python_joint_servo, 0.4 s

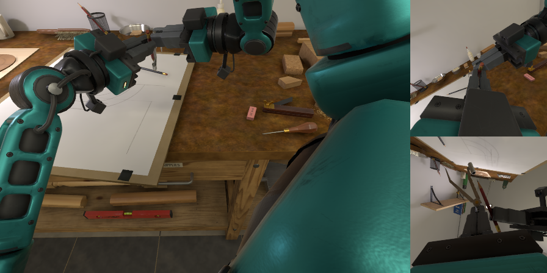R joints 140 1 141 129 125 90 6, 477 -308 232, 90 40 -17, -43 82 -37, 6. L joints 45 -13 -45 84 -124 40 125, 469 -266 229, 26 -96 -6, -83 -19 -52, 7. Torso joints 228. Camera 95 -57 401, 47 -48 -74, -72 -70 0
right.servo_j([2.446, 0.009, 2.460, 2.255, 2.184, 1.567, 0.099])
right.gripper.move(0.006)
left.servo_j([0.781, -0.226, -0.777, 1.472, -2.172, 0.702, 2.179])
left.gripper.move(0.007)
torso.move(0.228)

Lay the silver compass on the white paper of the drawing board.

right.servo_j([2.446, 0.009, 2.459, 2.255, 2.184, 1.568, 0.098])
right.gripper.move(0.000)
left.servo_j([0.832, -0.204, -0.830, 1.397, -2.094, 0.632, 2.159])
left.gripper.move(0.000)
